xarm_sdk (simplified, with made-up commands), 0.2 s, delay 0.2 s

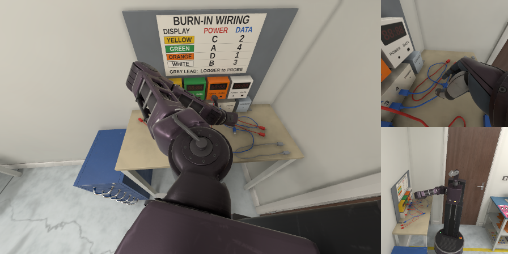R -32 -549 119, 4 -64 -77, -100 -6 0, 15, tips 12 20 104, 13 59 105, 5 37 62, -8 34 55, -18 33 50. Base. Head -78 52. Camera 66 -77 605, 13 -60 -79, -98 -21 0
arm.set_servo_cartesian([-31.9, -549.2, 119.5, -179.9, -39.5, -86.4])
arm.set_gripper_position(162)
arm.move_thumb(12.3, 20.0, 104.4)
arm.move_index(12.6, 59.3, 105.5)
arm.move_middle(5.4, 36.6, 62.2)
arm.move_ring(-8.3, 33.5, 55.3)
arm.move_little(-17.9, 32.9, 50.1)
base.move(0.0, 0.0, 0.0)
head.move(-77.9, 52.1)

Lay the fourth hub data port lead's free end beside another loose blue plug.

arm.set_servo_cartesian([-88.7, -535.3, 74.1, -179.7, -39.9, -90.0])
arm.set_gripper_position(161)
arm.move_thumb(12.6, 20.3, 104.1)
arm.move_index(12.5, 59.5, 105.5)
arm.move_middle(5.3, 36.0, 62.1)
arm.move_ring(-8.4, 33.3, 54.5)
arm.move_little(-17.6, 33.2, 49.9)
base.move(0.1, -0.1, 0.0)
